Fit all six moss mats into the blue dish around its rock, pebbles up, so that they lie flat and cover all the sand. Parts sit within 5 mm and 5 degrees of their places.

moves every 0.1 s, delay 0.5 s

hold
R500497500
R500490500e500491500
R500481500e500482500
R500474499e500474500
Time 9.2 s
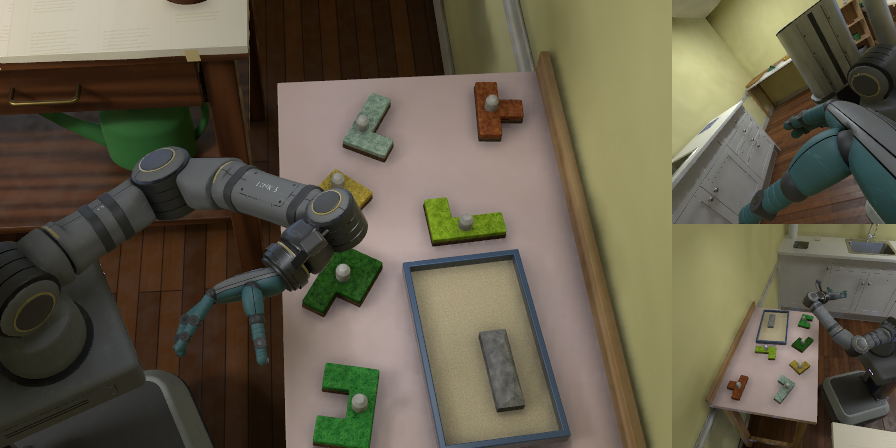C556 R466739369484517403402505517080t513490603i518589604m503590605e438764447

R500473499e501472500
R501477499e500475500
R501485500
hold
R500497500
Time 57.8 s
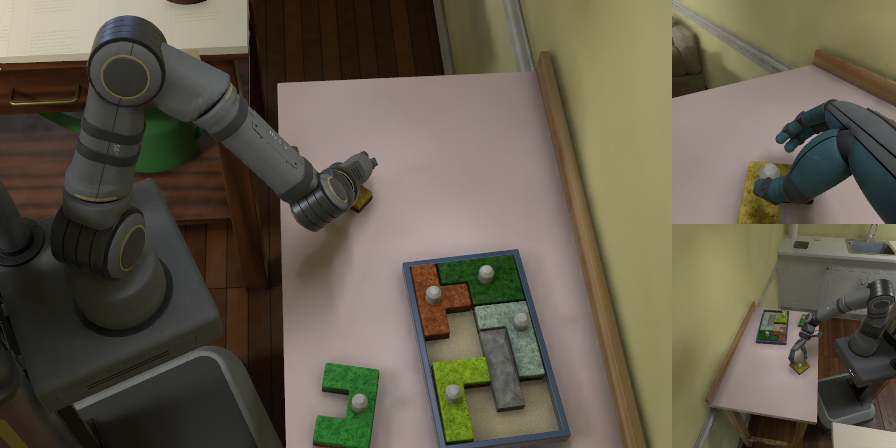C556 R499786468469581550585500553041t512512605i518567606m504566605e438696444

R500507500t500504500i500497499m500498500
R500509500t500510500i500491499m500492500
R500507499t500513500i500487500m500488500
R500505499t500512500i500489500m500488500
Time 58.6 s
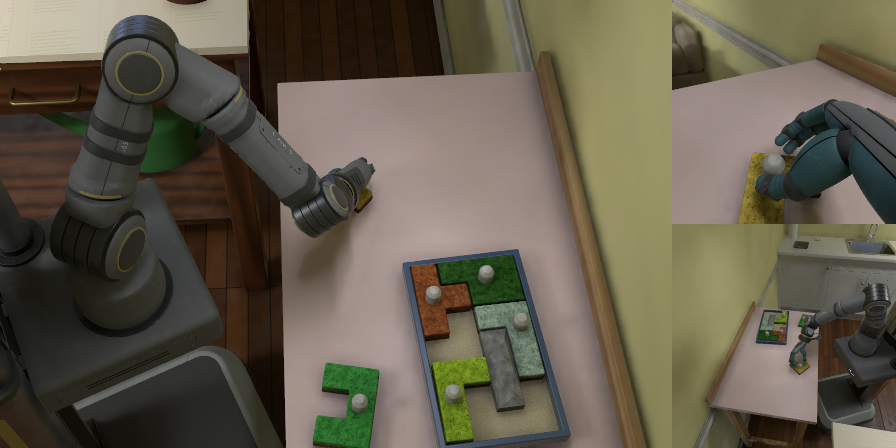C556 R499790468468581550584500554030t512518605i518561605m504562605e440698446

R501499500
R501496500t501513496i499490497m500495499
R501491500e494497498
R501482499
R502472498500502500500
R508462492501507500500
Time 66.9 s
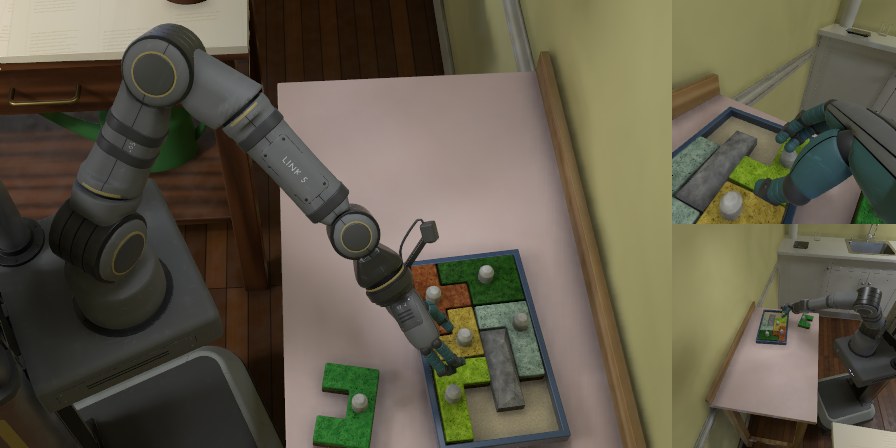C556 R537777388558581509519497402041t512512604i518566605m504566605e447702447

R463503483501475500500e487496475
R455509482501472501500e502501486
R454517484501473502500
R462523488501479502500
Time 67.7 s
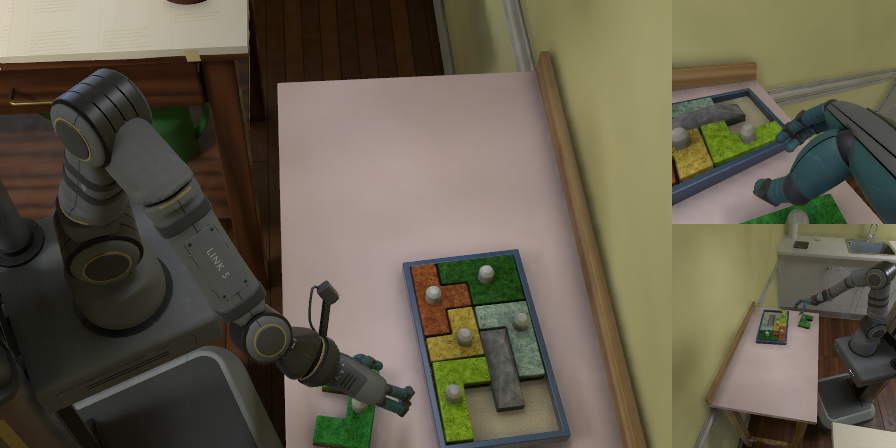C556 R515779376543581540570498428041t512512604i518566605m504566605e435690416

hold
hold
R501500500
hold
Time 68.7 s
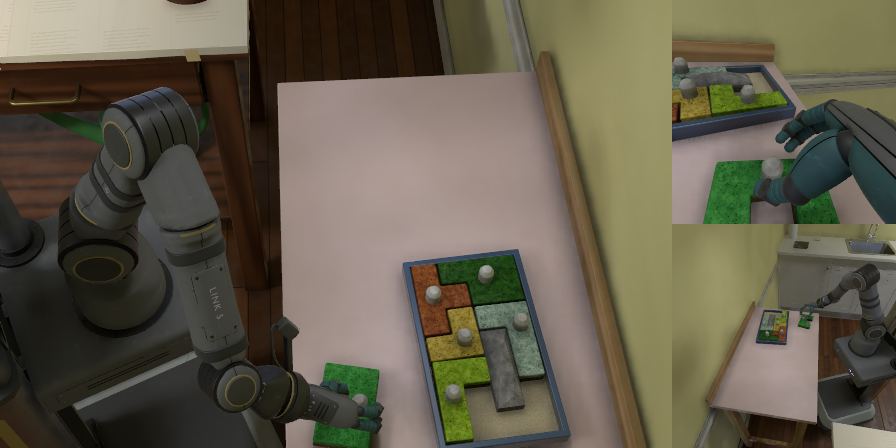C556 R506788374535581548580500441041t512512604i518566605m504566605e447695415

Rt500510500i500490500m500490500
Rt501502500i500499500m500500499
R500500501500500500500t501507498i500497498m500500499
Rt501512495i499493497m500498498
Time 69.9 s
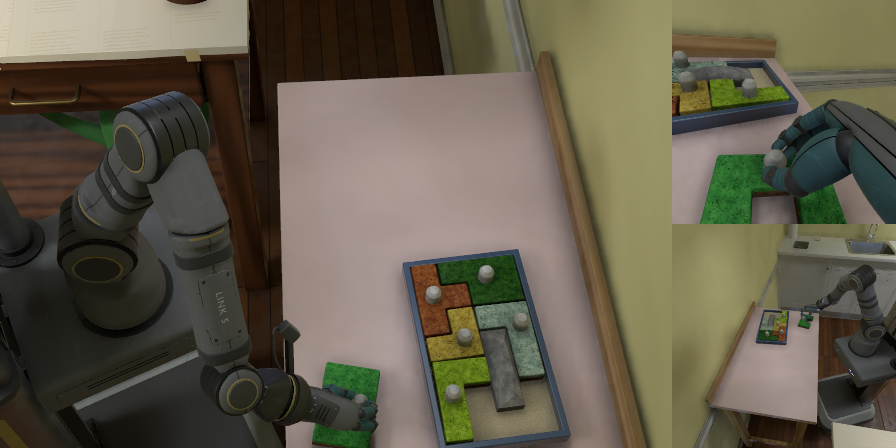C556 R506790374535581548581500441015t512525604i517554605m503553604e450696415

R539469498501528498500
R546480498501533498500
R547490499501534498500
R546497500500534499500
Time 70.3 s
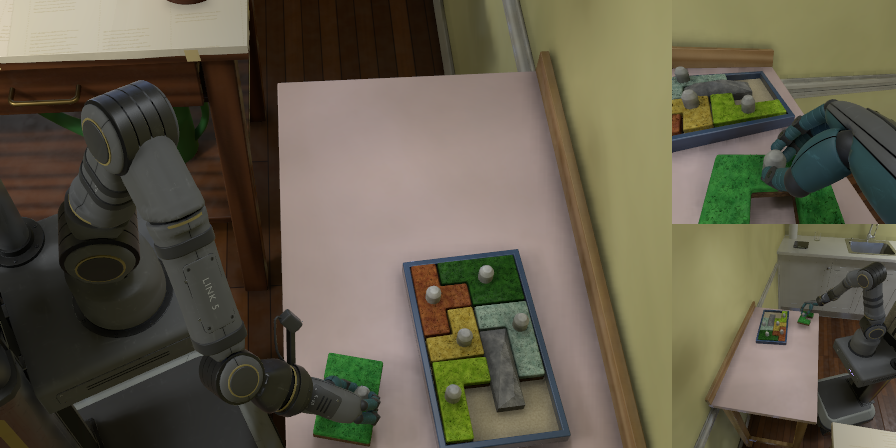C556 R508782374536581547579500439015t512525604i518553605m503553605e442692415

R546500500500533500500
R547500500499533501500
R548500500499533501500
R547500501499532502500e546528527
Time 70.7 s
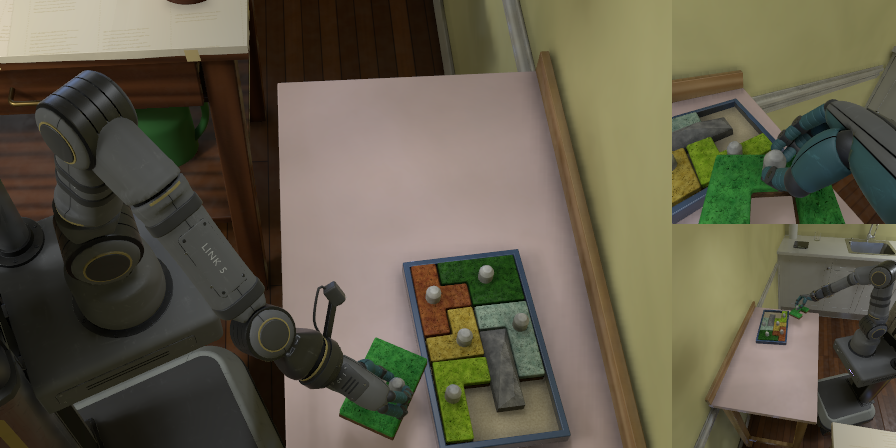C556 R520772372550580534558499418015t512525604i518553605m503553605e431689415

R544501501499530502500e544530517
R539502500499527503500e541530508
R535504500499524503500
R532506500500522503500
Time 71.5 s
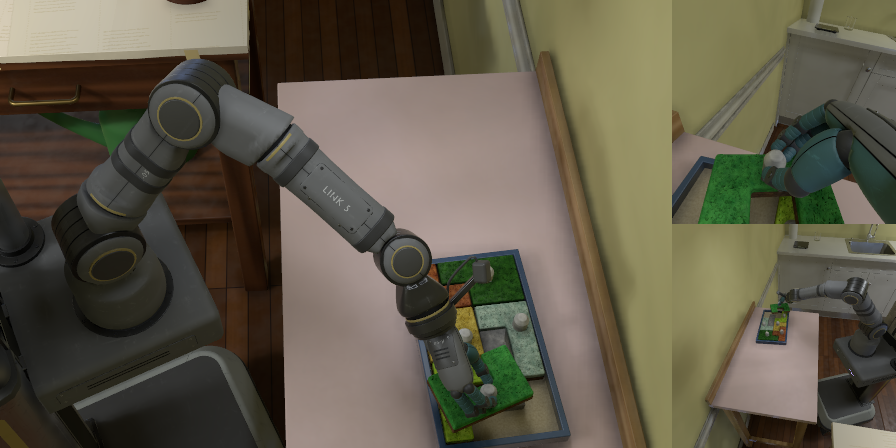C556 R549772370558581493491498400015t512525604i518553605m503553605e457702432

R505519500
R502513500
hold
hold
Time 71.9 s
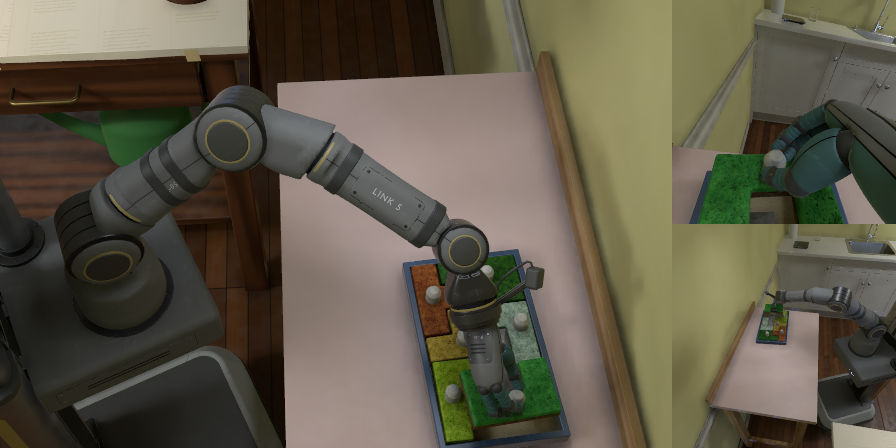C556 R558775370552583481469498405015t512525604i518553605m503553605e469713431

hold
hold
hold
R499501500499499499500
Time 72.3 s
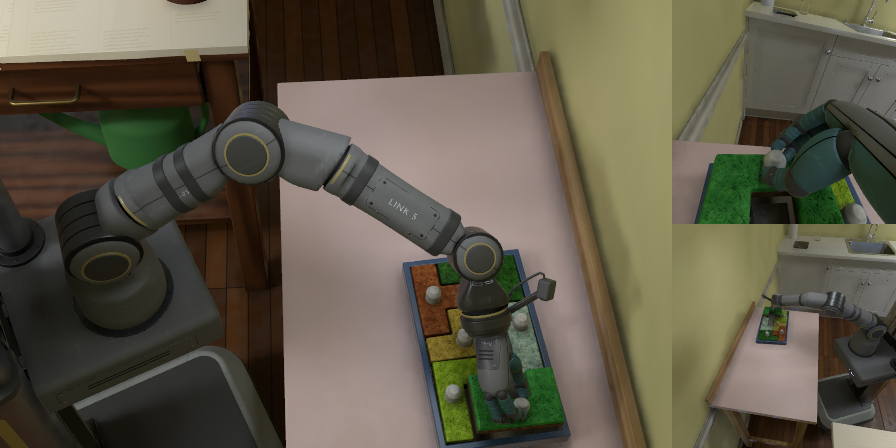C556 R560781370551584479465498406015t512525604i518553605m503553605e473719431

R499502500499498498500
R499503500
R499504500
R500505500
R500506500
R500507500
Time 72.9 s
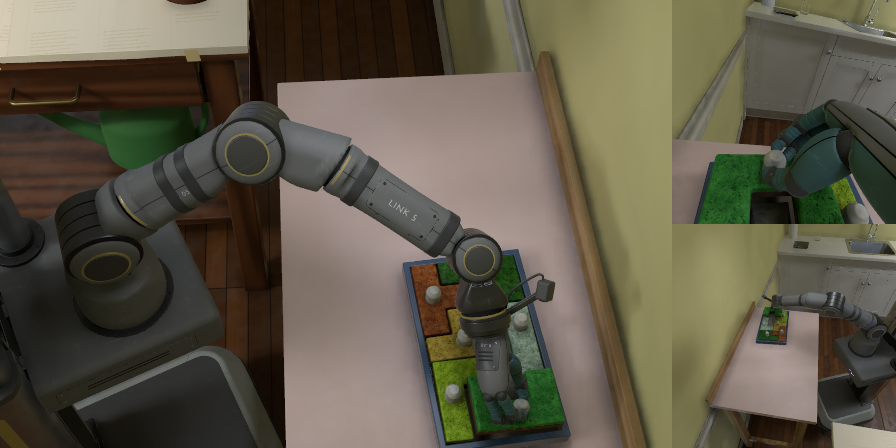C556 R560782370551583479466498406015t512525604i518553605m503553605e473720431

R500507500
R500507500
R500507500
R499506500
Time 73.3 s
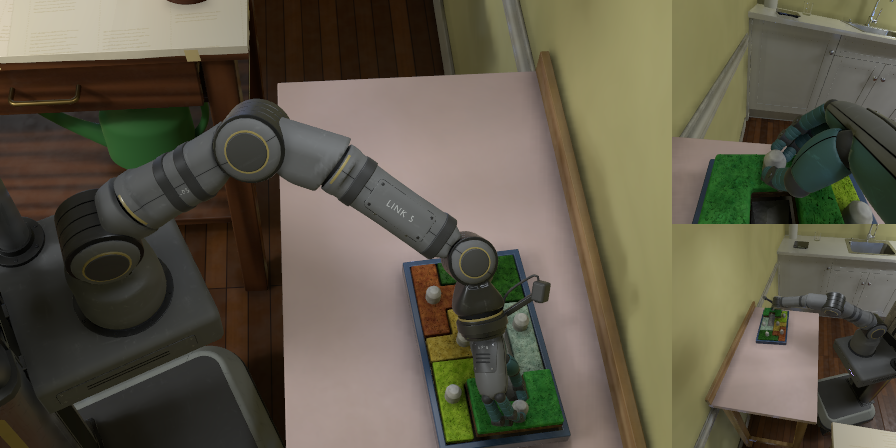C556 R560783370553583479467498406015t512525604i518553605m503553605e473720432

R499506500
R499506500
R500506499
hold
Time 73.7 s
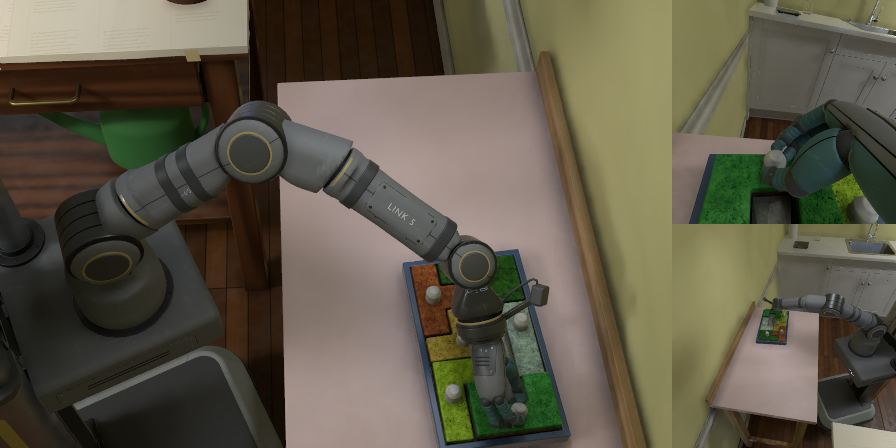C556 R560786370553583479467498406015t512525604i518553605m503553605e474721432

hold
hold
R500500500t500507498i500496499m500498499
Rt499500500i500499500m500500501
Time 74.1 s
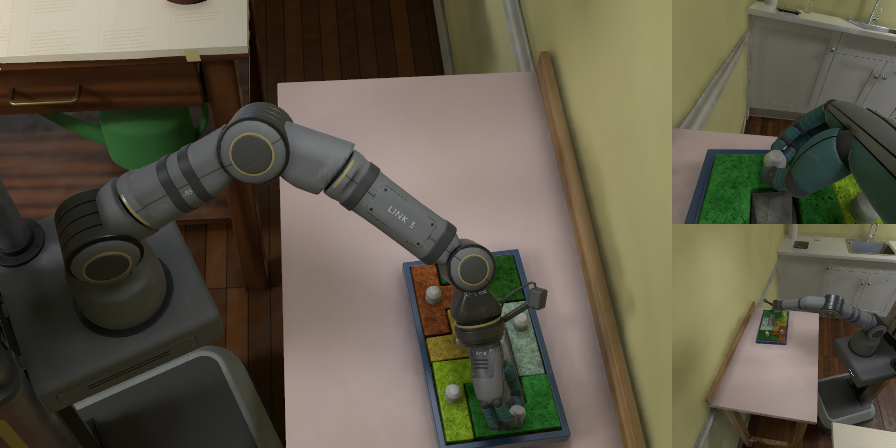C556 R560788370553583479467498406015t512525604i518553605m503553605e474722433

Rt500499500i500501500m500501500
R500499500t500499500i500502500m500502500
Rt500498500i500502500m500503500
R500497500t500498500i500503500m500503500
R500493500t500495500i500505500m500506500
R500487500t501498500i500502500m500503500
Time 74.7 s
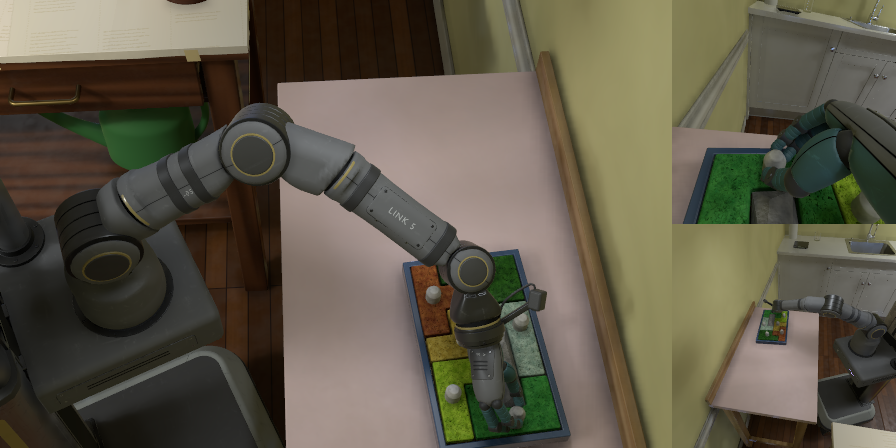C556 R560788370553583479467498406017t512524604i518554605m503554605e475722433

R500476500t501493500i500507500m500507500
R498465500t500489500i500511500m500511500
R491452501t500484500i500516500m500515500
R481445502t500482500i500517500m500517500
R470444503t500482500i500518500m500517500
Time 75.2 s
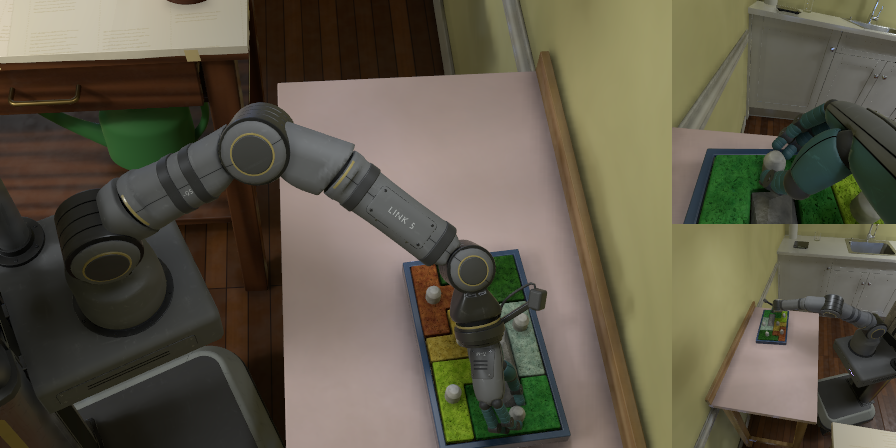C556 R560788370553583480467498406024t512521604i518558605m503558605e474722433

R462448504t500485499m500515500
R460457504i500508499
R463466504
R471476503
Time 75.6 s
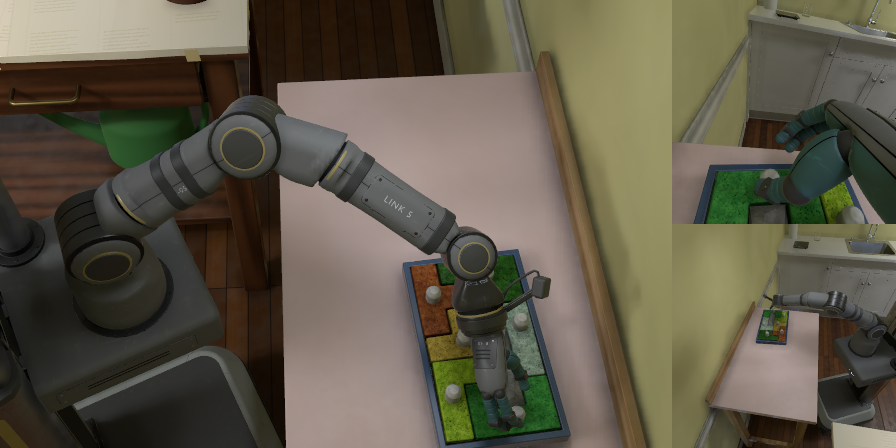C556 R559778370553583479467498406047t512510604i518569605m503570606e471717432

R480484502
R489491501
hold
hold
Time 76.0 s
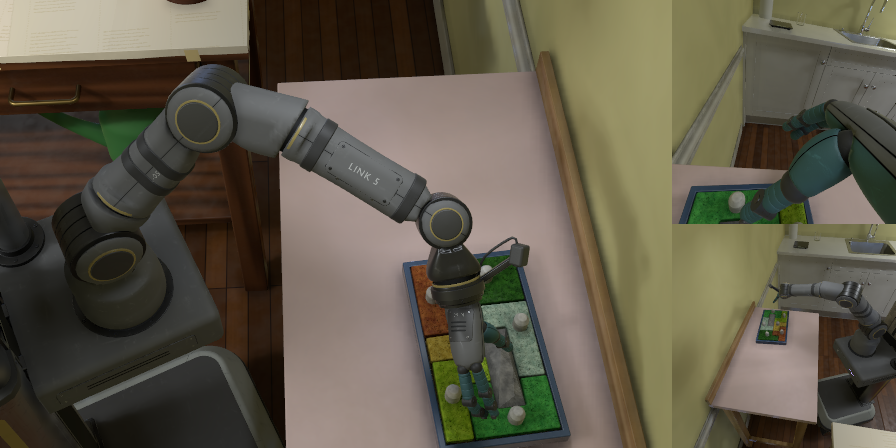C556 R548760371553582479467498406080t512491604i518588605m503589606e459704433

hold
hold
hold
R500500500
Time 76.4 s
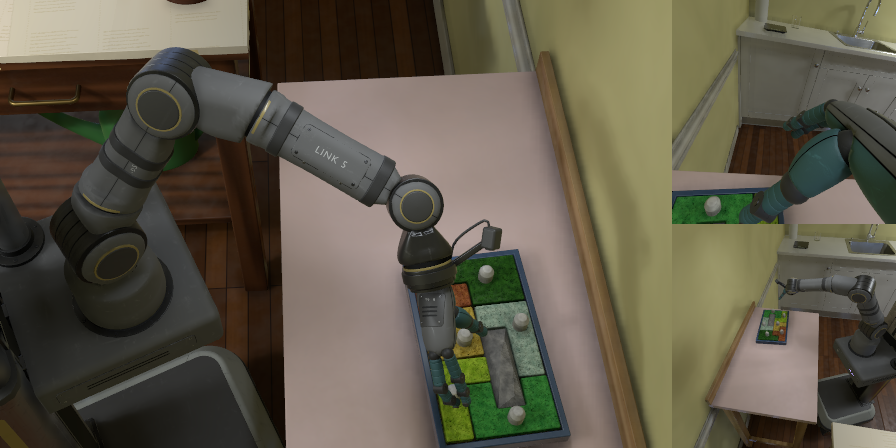C556 R540754372553582480467498406080t512490603i518588605m503590606e451698433

hold
hold
hold
hold
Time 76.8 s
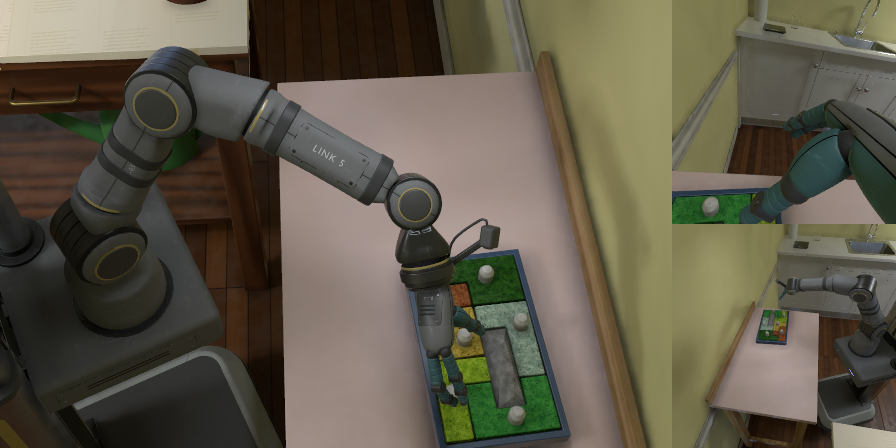C556 R540754372553583479467498406080t512490603i518588605m503590606e450698433

hold
hold
hold
hold
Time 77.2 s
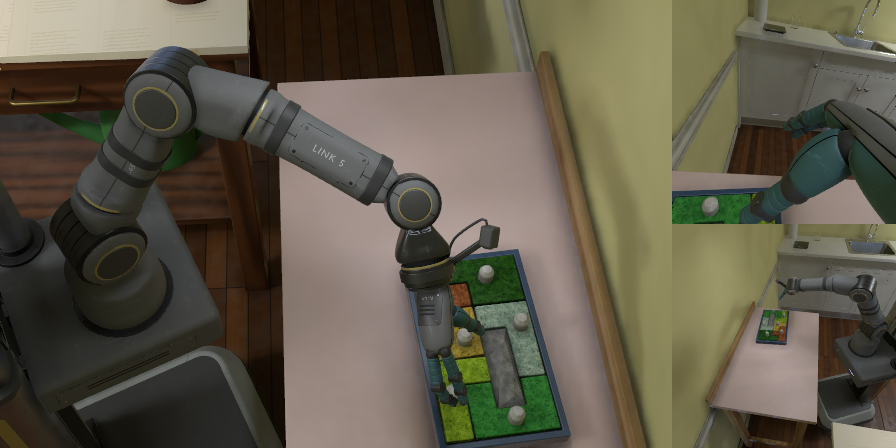C556 R540754372553583479467498406080t512490603i518588605m503590606e450698433

done
